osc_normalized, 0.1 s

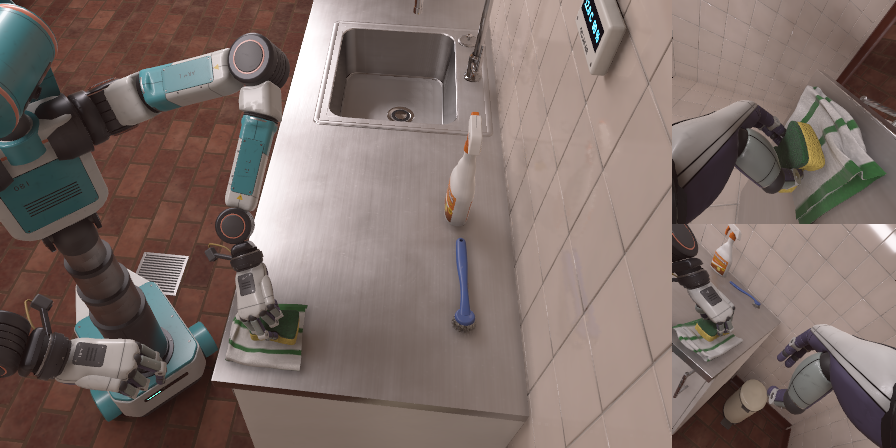R 595 -27 214, 15 21 -97, 56 79 26, 39, tips 15 21 122, 24 75 123, 7 75 123, -9 32 78, -19 32 70. L 557 222 40, 38 26 -89, -74 67 -12, 40, tips 15 -14 122, 24 -68 123, 6 -70 123, -8 -31 76, -18 -32 69. Camera 1073 -13 1052, -49 39 -78, 62 78 0

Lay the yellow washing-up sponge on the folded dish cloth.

[-0.005, 0.003, 0.000, 0.000, 0.000, 0.000, 0.17, 0.000, 0.000, 0.000, 0.000, 0.000, 0.000, 0.000, 0.000, 0.000, 0.000, 0.000, 0.000, 0.000, 0.000, 0.000, -0.006, -0.001, -0.004, 0.000, 0.000, 0.000, 0.47, 0.000, 0.000, 0.000, 0.000, 0.000, 0.000, 0.000, 0.000, 0.000, 0.000, 0.000, 0.000, 0.000, 0.000, 0.000]
